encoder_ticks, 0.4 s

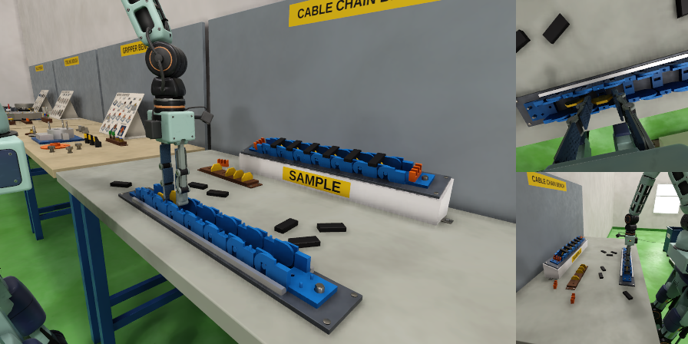R joints -8 29 -28 135 35 23 -49, 352 -98 61, 0 0 -100, 0 -100 0, 45. Torso joints 426. Base. Camera 39 -666 282, 69 68 -26, 70 -71 2
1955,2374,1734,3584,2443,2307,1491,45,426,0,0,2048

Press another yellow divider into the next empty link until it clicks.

1974,2387,1755,3583,2459,2292,1475,35,426,0,0,2048
